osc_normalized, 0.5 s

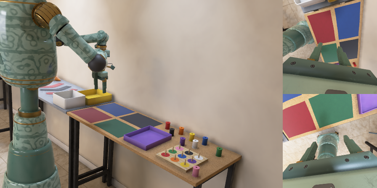R 393 -123 253, 7 0 -100, 3 -100 0, 82. L 542 127 337, 0 0 -100, 94 -33 0, 46. Base. Camera -526 -1636 754, 61 74 -28, 78 -62 8

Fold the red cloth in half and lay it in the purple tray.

[0.033, 0.394, 0.138, 0.006, -0.055, 0.027, -0.33, -0.001, -0.001, -0.002, 0.003, -0.011, -0.536, 0.17, 0.000, 0.000, 0.000]
